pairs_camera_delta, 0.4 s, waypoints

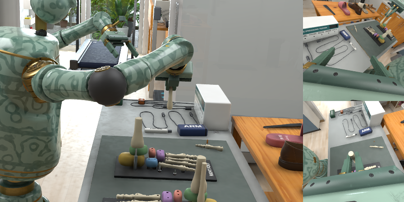R 63 -47 1454, -5 46 89, 100 4 3, 11. L -108 -198 1902, 54 74 -40, -66 8 -75, 110. Base. Camera 635, 6 -96 -28

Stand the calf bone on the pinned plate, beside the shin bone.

R: position x=-78 y=+0 z=-86 rotation rx=-0.1 ry=-0.5 rz=+0.2 grip=-11 | L: position x=+0 y=+0 z=+0 rotation rx=+0.1 ry=+0.0 rz=+0.0
